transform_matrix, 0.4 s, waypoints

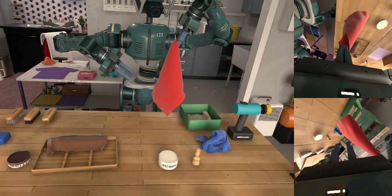R 494 -99 311, 2 82 -57, -76 39 52, 22. L 465 110 454, -20 -37 -91, 98 0 -21, 2. Base. Camera 1352 -60 604, -90 5 -43, 3 100 6
right matrix: -0.648 -0.761 0.024 0.494 -0.421 0.385 0.821 -0.099 -0.634 0.522 -0.570 0.311; gripper: 0.022
left matrix: -0.078 0.978 -0.195 0.465 0.929 0.000 -0.371 0.110 -0.363 -0.211 -0.908 0.454; gripper: 0.002
base: 0.000 0.000 0.000

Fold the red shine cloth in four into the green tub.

right matrix: -0.451 -0.891 0.047 0.491 -0.419 0.257 0.871 -0.100 -0.788 0.373 -0.490 0.292
left matrix: -0.079 0.978 -0.195 0.465 0.929 0.001 -0.371 0.110 -0.362 -0.210 -0.908 0.454; gripper: 0.000
